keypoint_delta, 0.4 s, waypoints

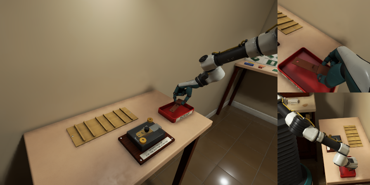R 256 389 666, -20 96 -22, -79 -2 61, 15, tips 14 26 124, 15 68 125, 6 45 63, -10 43 56, -22 41 51. Base. Camera 1313, 4 47 88, 100 -9 0

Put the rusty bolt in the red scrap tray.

R515504502488500509512501491t502520494i503480494m500500500r500500500l501499500 B500500500
